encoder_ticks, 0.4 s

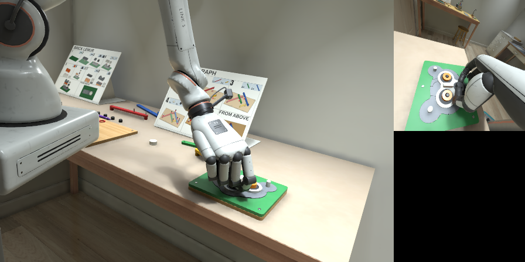R joints 54 31 133 -101 45 161, 214 -449 23, 10 -19 -98, -76 -65 5, 5, tips 25 48 154, 27 85 156, 9 64 89, -14 61 80, -31 59 72. Torso joints 556. Base. Camera -452 -453 369, 94 15 -30, 19 -98 9
2665,2396,3560,897,2556,3883,5,25,48,154,27,85,156,9,64,89,-14,61,80,-31,59,72,556,0,0,2048

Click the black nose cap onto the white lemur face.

2667,2397,3559,895,2556,3882,0,27,67,145,29,66,146,9,64,89,-15,60,80,-31,59,72,556,0,0,2048
